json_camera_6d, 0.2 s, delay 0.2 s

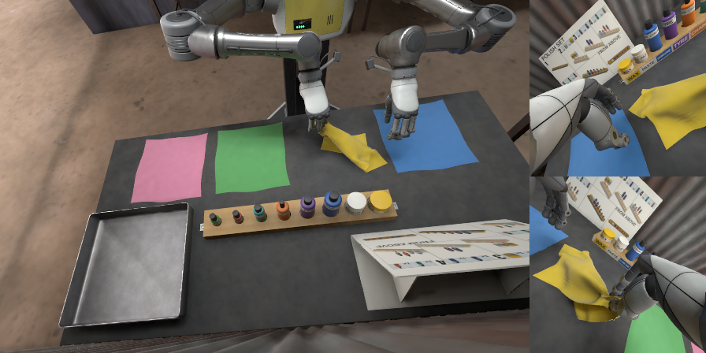R 172 -161 825, 12 49 87, 15 85 -50, 0, tips 16 37 133, 23 51 135, 6 52 135, -12 51 131. L 388 -152 801, 12 51 85, -6 -85 52, 49, tips 13 -18 134, 25 -83 136, 7 -83 136, -12 -84 131. Base. Camera 759, -12 -49 -86
{"right": {"position": [0.172, -0.161, 0.825], "rotation": [0.981, -0.190, -0.034, 0.148, 0.853, -0.500], "gripper": 0.000, "thumb": [0.016, 0.037, 0.133], "index": [0.023, 0.051, 0.135], "middle": [0.006, 0.052, 0.135], "ring": [-0.012, 0.051, 0.131]}, "left": {"position": [0.388, -0.152, 0.801], "rotation": [-0.990, 0.119, 0.072, -0.064, -0.849, 0.524], "gripper": 0.049, "thumb": [0.013, -0.018, 0.134], "index": [0.025, -0.083, 0.136], "middle": [0.007, -0.083, 0.136], "ring": [-0.012, -0.084, 0.131]}, "base": [0.000, 0.000, 0.000]}

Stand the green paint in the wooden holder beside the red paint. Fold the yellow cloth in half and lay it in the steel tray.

{"right": {"position": [0.172, -0.163, 0.821], "rotation": [0.980, -0.198, -0.029, 0.157, 0.852, -0.499], "gripper": 0.000, "thumb": [0.017, 0.052, 0.128], "index": [0.022, 0.042, 0.131], "middle": [0.006, 0.048, 0.133], "ring": [-0.012, 0.052, 0.131]}, "left": {"position": [0.387, -0.152, 0.802], "rotation": [-0.990, 0.119, 0.072, -0.064, -0.849, 0.524], "gripper": 0.050, "thumb": [0.014, -0.018, 0.134], "index": [0.025, -0.083, 0.136], "middle": [0.007, -0.083, 0.136], "ring": [-0.012, -0.083, 0.131]}, "base": [0.000, 0.000, 0.000]}
